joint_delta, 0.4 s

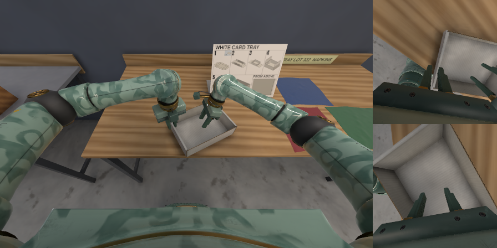R joints 65 24 -67 80 106 -100 -20, 508 -83 77, -9 29 -95, 98 17 -4, 46. L joints 79 23 -83 101 112 -114 141, 442 62 138, 0 1 -100, 44 -90 -1, 15. Torso joints 345. Base. Head 0 54. Camera 137 0 571, 58 0 -81, 0 -100 0

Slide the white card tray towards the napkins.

R544532478528514481693496 L500588527583505473423512 B500500500
